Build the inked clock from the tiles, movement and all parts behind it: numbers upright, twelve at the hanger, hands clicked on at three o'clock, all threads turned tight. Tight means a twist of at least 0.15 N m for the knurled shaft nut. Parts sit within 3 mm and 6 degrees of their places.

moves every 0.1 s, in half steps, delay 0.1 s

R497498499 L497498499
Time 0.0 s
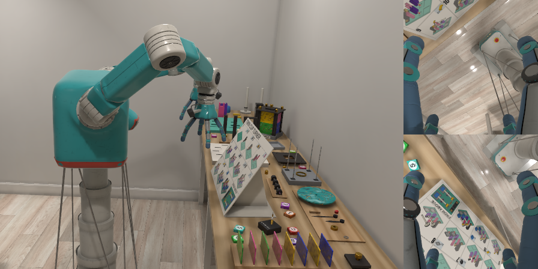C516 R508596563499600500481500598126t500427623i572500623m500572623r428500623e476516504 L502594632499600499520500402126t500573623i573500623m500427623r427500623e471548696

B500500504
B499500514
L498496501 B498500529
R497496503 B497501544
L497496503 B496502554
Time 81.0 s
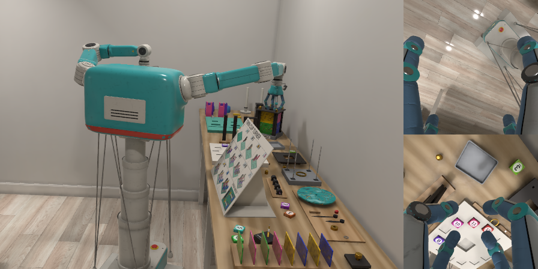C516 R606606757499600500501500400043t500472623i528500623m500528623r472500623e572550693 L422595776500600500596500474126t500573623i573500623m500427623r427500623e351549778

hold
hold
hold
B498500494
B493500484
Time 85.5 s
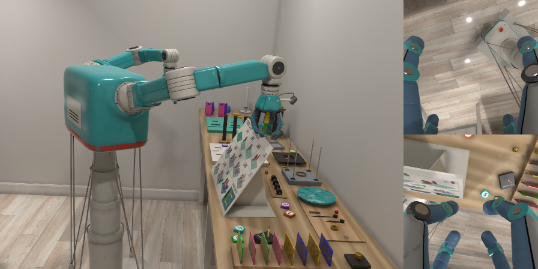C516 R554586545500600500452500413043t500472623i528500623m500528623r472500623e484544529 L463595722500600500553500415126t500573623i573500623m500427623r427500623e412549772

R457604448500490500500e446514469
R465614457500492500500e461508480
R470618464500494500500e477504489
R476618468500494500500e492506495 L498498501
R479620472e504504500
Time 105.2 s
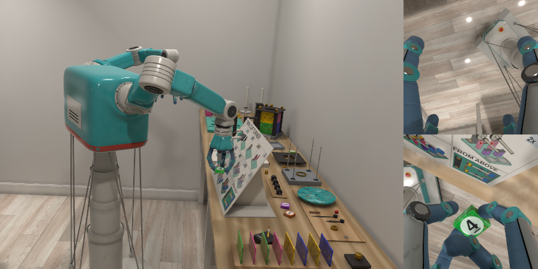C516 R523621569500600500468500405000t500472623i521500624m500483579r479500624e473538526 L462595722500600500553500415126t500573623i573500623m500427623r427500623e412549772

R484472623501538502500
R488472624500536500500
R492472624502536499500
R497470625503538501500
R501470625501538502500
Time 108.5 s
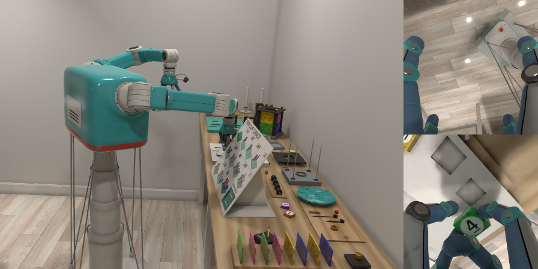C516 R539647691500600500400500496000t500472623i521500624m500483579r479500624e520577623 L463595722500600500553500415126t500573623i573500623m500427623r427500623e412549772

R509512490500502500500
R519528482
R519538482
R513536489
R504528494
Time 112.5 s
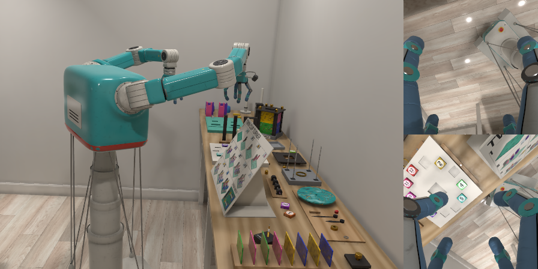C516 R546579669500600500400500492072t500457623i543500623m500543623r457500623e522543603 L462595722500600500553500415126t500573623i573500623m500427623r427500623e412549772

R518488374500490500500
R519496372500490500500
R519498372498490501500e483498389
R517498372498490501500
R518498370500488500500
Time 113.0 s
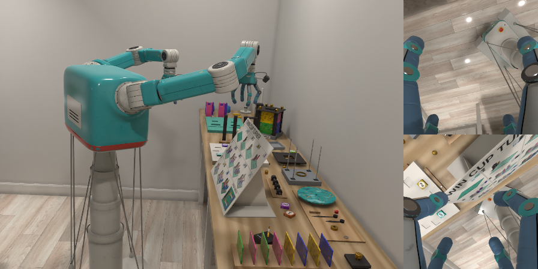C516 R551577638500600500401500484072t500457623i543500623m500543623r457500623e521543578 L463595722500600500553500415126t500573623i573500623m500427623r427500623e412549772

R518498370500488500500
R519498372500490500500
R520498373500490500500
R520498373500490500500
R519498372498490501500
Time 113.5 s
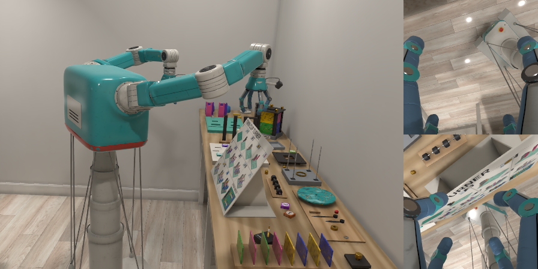C516 R556577603500600501404500474072t500457623i543500623m500543623r457500623e511544553 L462595722500600500553500415126t500573623i573500623m500427623r427500623e412549772

R519496372498490501500
R519496372499490498500
R519498372499488498500
R519498372500488500500
R521498371500490500500
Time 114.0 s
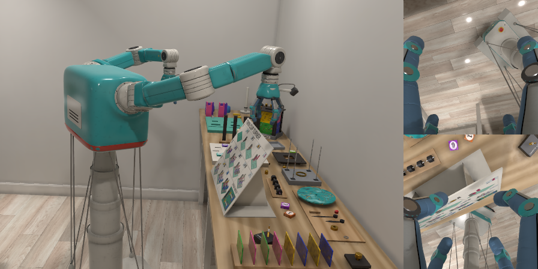C516 R562577565500600501407500463072t500457623i543500623m500543623r457500623e498544538 L462595722500600500553500415126t500573623i573500623m500427623r427500623e412549772

R521500373499490498500
R520502375499488498500
R514536399
R509582437498494501500
R505614466
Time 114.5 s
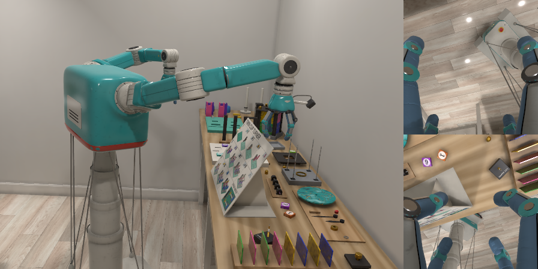C516 R566586536500600500410500456072t500457623i543500623m500543623r457500623e495545535 L462595722500600500553500415126t500573623i573500623m500427623r427500623e412549772

R503624484
R501626491
R502628493
R500628496
R500626496502498499500
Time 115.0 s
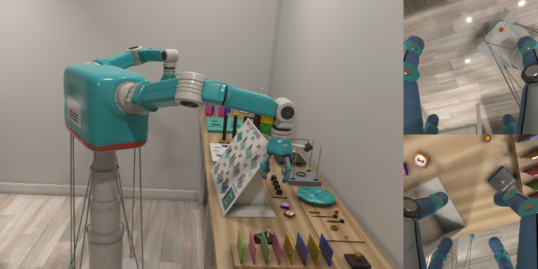C516 R567617533500600500410499456072t500457623i543500623m500543623r457500623e495549534 L462595722500600500553500415126t500573623i573500623m500427623r427500623e412549772

R500606496e524528514
R499580498
R501544502
hold
hold
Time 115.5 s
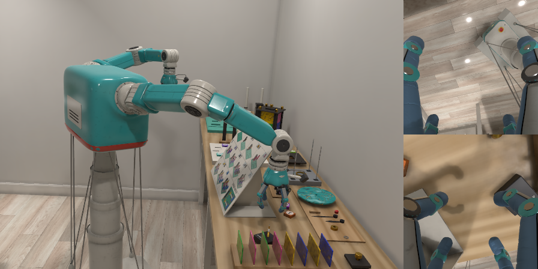C516 R567640533500600500411500455072t500457623i543500623m500543623r457500623e501556537 L463595722500600500553500415126t500573623i573500623m500427623r427500623e412549772

hold
R492490484t500498500i501500500m500502500r499500500
R483484466500498500500t500490500i510500500m500510500r490500500
R473484444500496500500t500489500i511500500m500511500r489500500
R467488433500494500500i509500500r491500500
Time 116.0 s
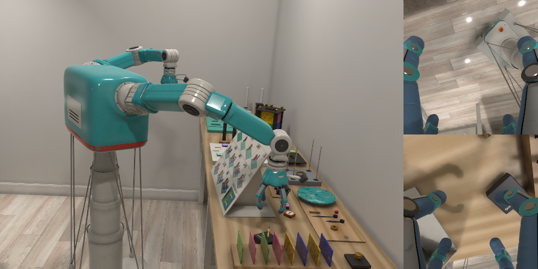C516 R565638528500600500411500454081t500452623i547500623m500547623r453500623e500555536 L463595722500600500553500415126t500573623i573500623m500427623r427500623e412549772

R472502440500494500500
R481514460
R491512480500498500500
hold
hold
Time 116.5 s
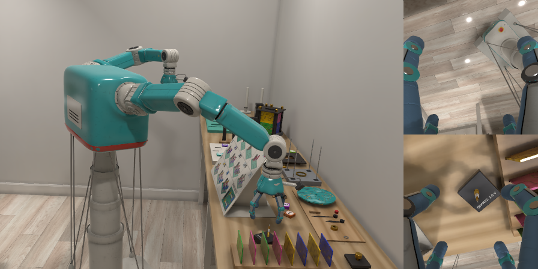C516 R559639517500600500413500451094t500446623i553500623m500553623r447500623e496554534 L462595722500600500553500415126t500573623i573500623m500427623r427500623e412549772

R500498500
hold
R500502500
R498520501
R498542501
R501566502
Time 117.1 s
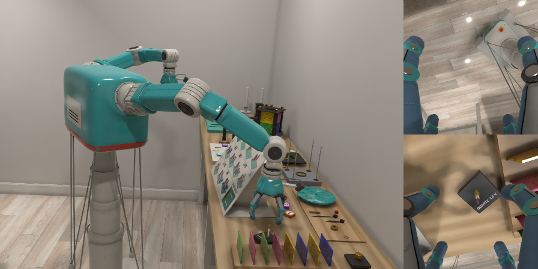C516 R559642517500600500413500451094t500446623i553500623m500553623r447500623e498556534 L462595722500600500553500415126t500573623i573500623m500427623r427500623e412549772

R501578502
R498566501
R498546501
R500522500
hold
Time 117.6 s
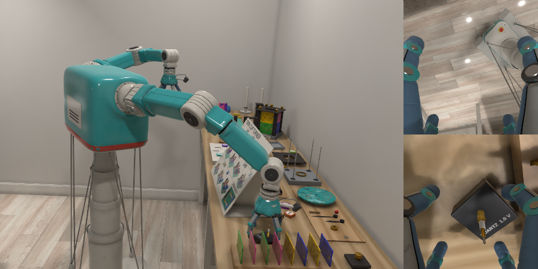C516 R559659517500600500413500451094t500446623i553500623m500553623r447500623e503565537 L462595722500600500553500415126t500573623i573500623m500427623r427500623e412549772

hold
hold
Rt500508500i495500500m500495500r505500500
hold
hold
Rt500502500i495500500m500495500r505500500
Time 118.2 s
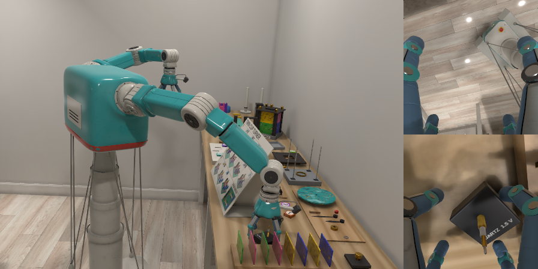C516 R559659517500600500413500451083t500453623i549500623m500549623r451500623e503565537 L462595722500600500553500415126t500573623i573500623m500427623r427500623e412549772

Ri495500500m500495500r505500500
Rt500495500m500495500r505500500
Ri495500500m500495500r505500500
Ri495500500m500495500r505500500
Ri495500500m500495500r505500500
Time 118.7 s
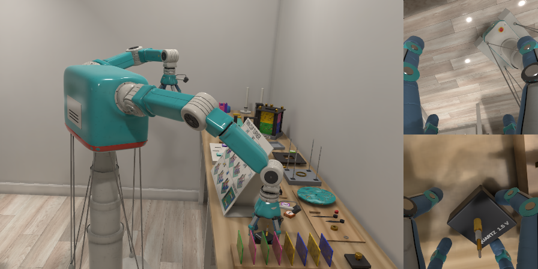C516 R559659517500600500413500451080t500449623i544500623m500543623r457500623e503565537 L462595722500600500553500415126t500573623i573500623m500427623r427500623e412549772

Ri495500500m500495500r505500500
Ri495500500m500495500r505500500
Ri495500500m500495500r505500500
Ri495500500m500495500r505500500
Ri495500500m500495500r505500500
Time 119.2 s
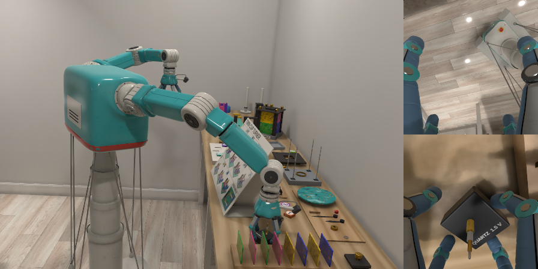C516 R559659517500600500413500451075t500449623i538500623m500537623r464500623e503565537 L462595722500600500553500415126t500573623i573500623m500427623r427500623e412549772

Ri495500500m500495500r505500500
Ri494500500m500494500r505500500
Ri494500500m500494500r505500500
Rt500504500i496500499m500496499r504500499
Rt500510500i489500497m500489497r511500497
Rt500516499i480500493m500481493r519500493
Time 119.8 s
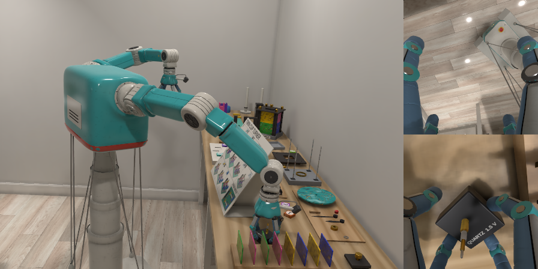C516 R559659517500600500413500451066t500452623i534500624m500532623r468500623e503565537 L462595722500600500553500415126t500573623i573500623m500427623r427500623e412549772

Rt500517497i475500490m500476490r524500490
Rt500512498
hold
hold
R498484501
R496458501
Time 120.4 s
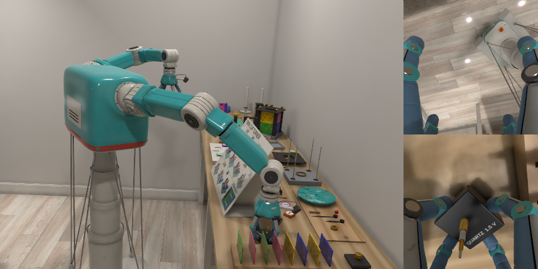C516 R559659517500600500413500451053t500463622i533500623m500530623r469500623e503565537 L462595722500600500553500415126t500573623i573500623m500427623r427500623e412549772

R493424505499502498500
R484396514
R474382529500504500500
R464382541501508502500
R458386547501508502500
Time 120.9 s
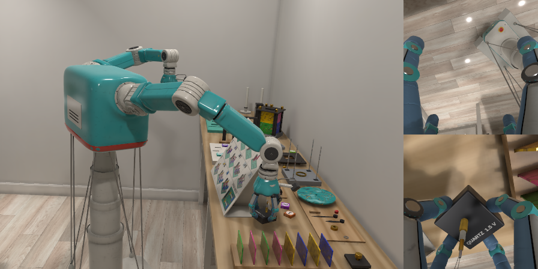C516 R556635522500600500412500453053t500463622i533500623m500530623r469500623e490547531 L462595722500600500553500415126t500573623i573500623m500427623r427500623e412549772

R457390550500508500500
R458390554500508500500e436462483
R459392556500510500500i476501491r523501491e444472487
R455400563501510502500i476501491r523501491e450476491
R449416576501512502500i476501491r523501491e457480494
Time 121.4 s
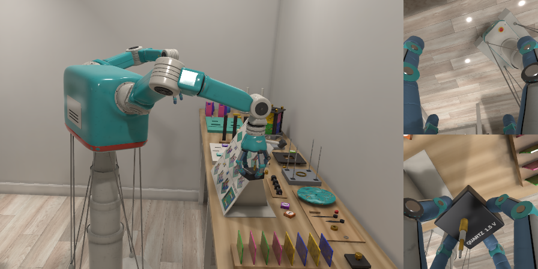C516 R545607537501600499408500461053t500463622i533500623m500530623r469500623e473536527 L462595722500600500553500415126t500573623i573500623m500427623r427500623e412549772

R446436592503514501500i476501491r523501491
R446460603503516501500i476501491r523501491
R447474611501516502500i476501491r523501491
R450482614501518502500i476501491r523501491
R455486617500518500500i476501491r523501491
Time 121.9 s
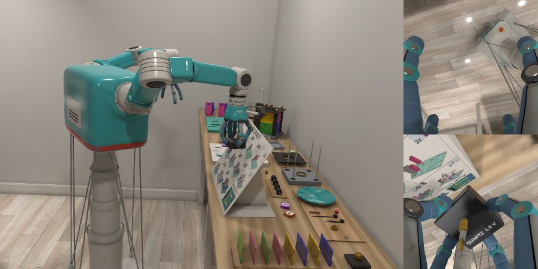C516 R532594561500600500404500472053t500463622i533500623m500530623r469500623e468534527 L462595722500600500553500415126t500573623i573500623m500427623r427500623e412549772

R461486619500518500500i476501491r523501491
R468484621503518501500i476501491r523501491
R475484622503518501500i476501491r523501491
R481484622501518502500i476501491r523501491
R486484624500518500500i476501491r523501491e629560572
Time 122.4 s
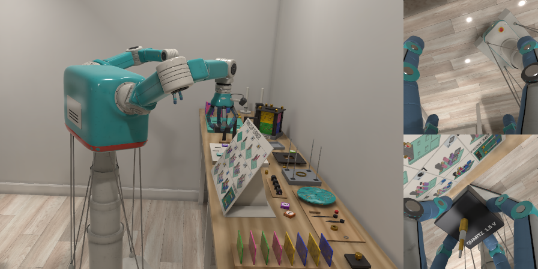C516 R522590597500600500401500489053t500463622i533500623m500530623r469500623e493543535 L462595722500600500553500415126t500573623i573500623m500427623r427500623e412549772

R493484626502518499500i476501491r523501491e621550596
R498482627502518499500i476501491r523501491
R501484625501518502500i476501491r523501491
R508484625501518502500i476502491r523502491e568510628
R509486612500514500500i476502491r523502491e543490612
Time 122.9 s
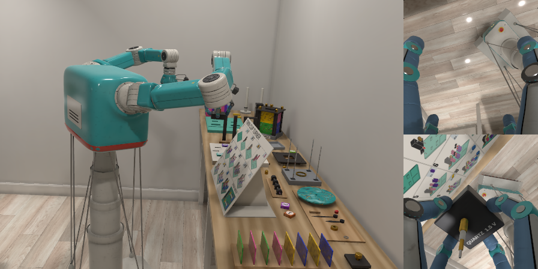C516 R522587631500600500400500506053t500463622i533500623m500530623r469500623e519552565 L463595722500600500553500415126t500573623i573500623m500427623r427500623e412549772

R508488585502510499500i476502491r523502491e524488583
R503492550502506499500i476502491r523502491e511490547
R501496519i476502491r523502491
Ri476502491r523502491
Ri476502491r523502491
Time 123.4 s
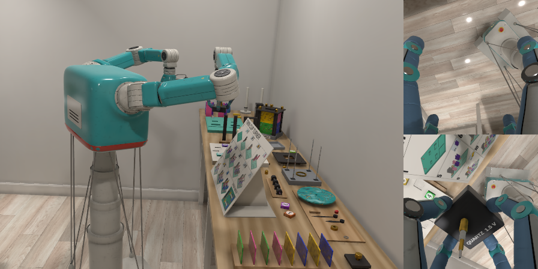C516 R524585647500600500401500512053t500463622i533500623m500530623r469500623e523550578 L463595722500600500553500415126t500573623i573500623m500427623r427500623e412549772

R499496498i476502491r523502491
Ri476502491r523502491 B503500504
Ri476502491r523502491 B512500515
Ri476502491r523502491 B524501533
Ri476502491r523502491 L502500506 B535502549
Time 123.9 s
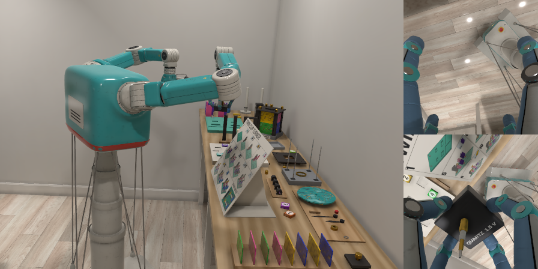C516 R527585654500600500400500508053t500463622i533500623m500530623r469500623e530550585 L463594726500600500556500417126t500573623i573500623m500427623r427500623e411549775

R503500508i476502491r523502491 B543503560
Ri476502491r523502491 B549504566
R499498503i476502491r523502491 B551506563
Ri476502491r523502491 B549507554
Ri476502491r523502491 B543509540
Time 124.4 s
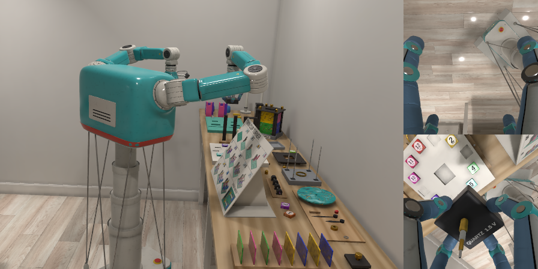C516 R542585705500600500402500481053t500463622i532500623m500530623r469500623e562550638 L460595757500600500576500435126t500573623i573500623m500427623r427500623e396549788

R499496496i476503491r523503491 B534510521
R499494492i476503491r523503491 B522512505
Ri476503491r523503491 L497494492 B510513489
R496494489i476503491r523503491
Ri476503491r523503491 L499496492
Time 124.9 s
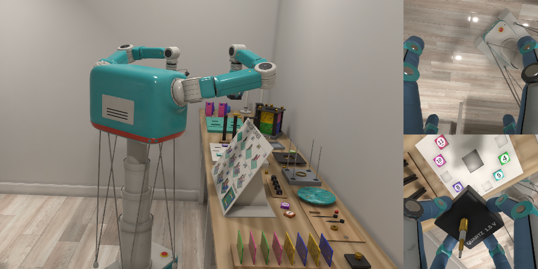C516 R546585719500600500403500476053t500463622i533500623m500530623r469500623e570550653 L462595766500600500580500440126t500573623i573500623m500427623r427500623e397549795

Ri476503491r523503491
Ri476503491r523503491
Ri476503491r523503491
Ri476503491r523503491
Ri476503491r523503491
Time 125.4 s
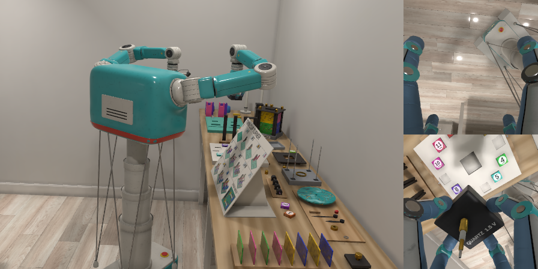C516 R546585718500600500403500476053t500463622i533500623m500530623r469500623e570550653 L462595766500600500580500439126t500573623i573500623m500427623r427500623e397549795

Ri476503491r523503491
Ri476503491r523503491
R499500498i476503491r523503491 B500500500
R499518496500502500500i476503491r523503491
R503542497500504500500i476503491r523503491
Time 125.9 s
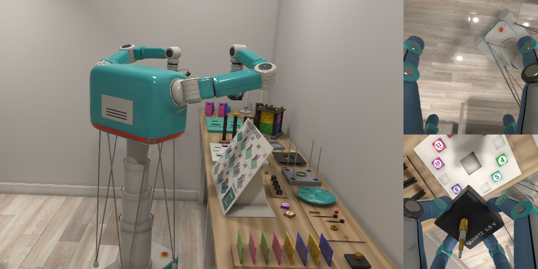C516 R546587719500600500403500477053t500463622i533500623m500530623r469500623e570550653 L462595766500600500579500439126t500573623i573500623m500427623r427500623e397549795

R507572495500508500500i476503491r523503491
R507592495500510500500i476503491r523503491
R507604495500512500500i476503491r523503491
R509608497502512499500i476504491r523504491
R509608495502512499500i476504491r523504491
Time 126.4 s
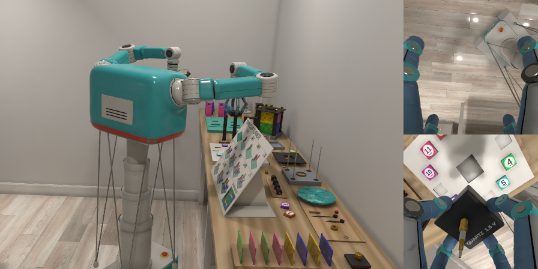C516 R548609717500600500401500485053t500463622i533500623m500530623r469500623e572559650 L462595766500600500579500439126t500573623i573500623m500427623r427500623e397549795

R507608495500512500500i476504491r523504491
R507606495500510500500i476504491r523504491
R508600497500510500500t500505499i476504491r523504491
R508580497502508499500i476504491r523504491
R503556497502506499500i476504491r523504491
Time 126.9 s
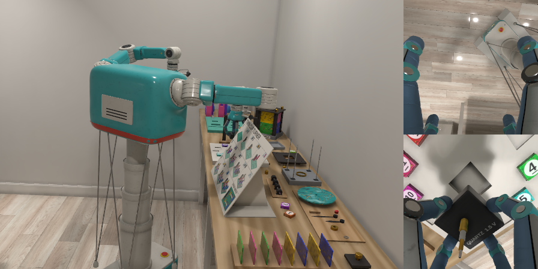C516 R551640716500600500400500495053t500463622i533500623m500530622r469500623e572575649 L462595766500600500579500439126t500573623i573500623m500427623r427500623e397549795

R501526497i476504491r523504491
Ri476504491r523504491
Ri476504491r523504491
Ri476504491r523504491
R499498498i476504491r523504491
R505512492500502500500i476504491r523504491
